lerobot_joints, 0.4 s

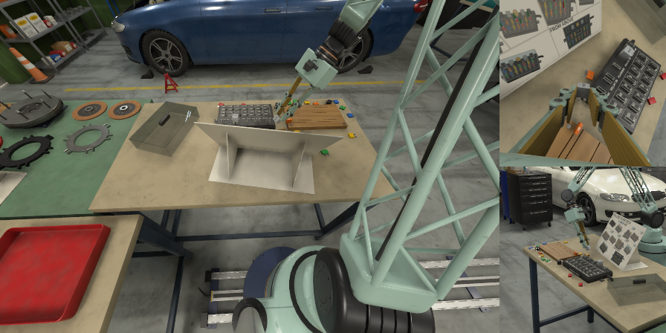R joints 11 29 111 33 58 25, 672 32 112, -11 50 -86, 87 47 16, 27. Torso joints 24. Camera 52 207 583, 58 -3 -82, -4 -100 0
{"j1.pos": 11.3, "j2.pos": 29.3, "j3.pos": 111.1, "j4.pos": 33.5, "j5.pos": 57.7, "j6.pos": 25.4, "grip.pos": 15, "t1.pos": 24.1}

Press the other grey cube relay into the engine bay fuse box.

{"j1.pos": 10.2, "j2.pos": 31.7, "j3.pos": 111.1, "j4.pos": 45.8, "j5.pos": 60.1, "j6.pos": 33.2, "grip.pos": 12, "t1.pos": 24.1}
